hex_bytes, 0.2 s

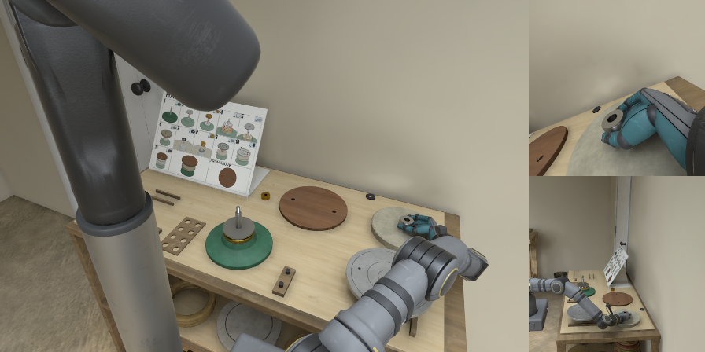R 424 650 755, -75 27 60, 63 0 78, 18, tips 11 17 104, 13 57 105, 6 38 52. Base. Camera 701, 1 55 84, 100 -2 0

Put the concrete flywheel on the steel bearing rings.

8238087FB800800800F47800800800800800800800800800800800800
